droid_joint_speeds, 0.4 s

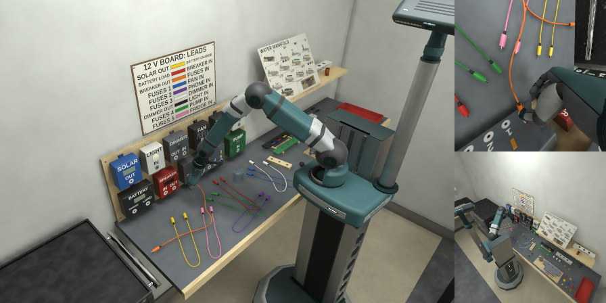R joints 60 51 98 8 -91, 321 -522 942, -36 -58 -73, 81 20 -56, 9, tips 18 30 106, 18 65 107, 6 44 74. Torso joints 777. Base. Camera 975 512 1951, -52 -63 -57, -77 64 0

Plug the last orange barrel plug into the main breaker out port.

[-0.01, 0.00, 0.00, 0.00, 0.00, 0.90, 0.000, 0.000, 0.000, 0.000, 0.000, 0.000, 0.000, 0.000, 0.000, 0.000, 0.108, 0.001, 0.057]
